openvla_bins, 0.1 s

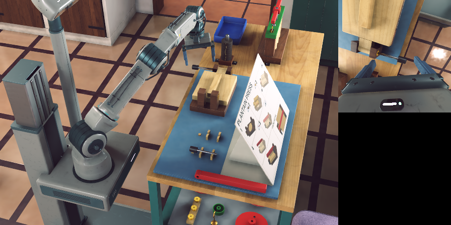R 138 -233 2241, 14 81 56, -99 14 5, 109. Base. Camera 1398, -4 -75 -66

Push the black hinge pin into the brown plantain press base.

131 127 127 135 139 135 254 128 128 128
